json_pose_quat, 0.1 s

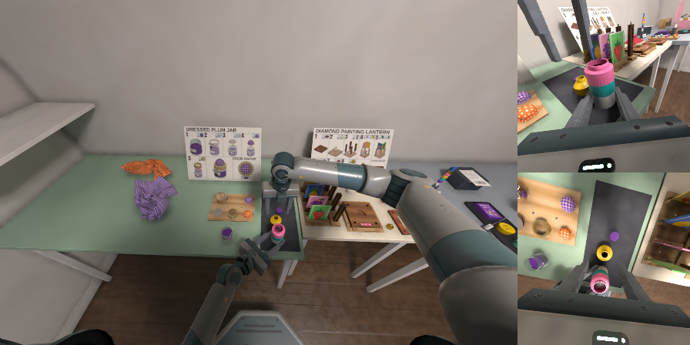R 535 -73 116, 0 -1 -100, 5 -100 0, 71. L 466 -74 19, 67 -67 -31, -71 -71 0, 50. Base. Camera 136 1 747, 70 1 -71, 1 -100 0
{"right": {"position": [0.535, -0.073, 0.116], "rotation": [0.003, 1.000, 0.025, -0.001], "gripper": 0.071}, "left": {"position": [0.466, -0.074, 0.019], "rotation": [0.225, 0.748, -0.309, 0.543], "gripper": 0.050}, "base": [0.000, 0.000, 0.000]}

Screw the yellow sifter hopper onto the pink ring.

{"right": {"position": [0.545, -0.073, 0.082], "rotation": [0.000, 0.980, 0.200, 0.003], "gripper": 0.068}, "left": {"rotation": [0.225, 0.747, -0.309, 0.544], "gripper": 0.041}}
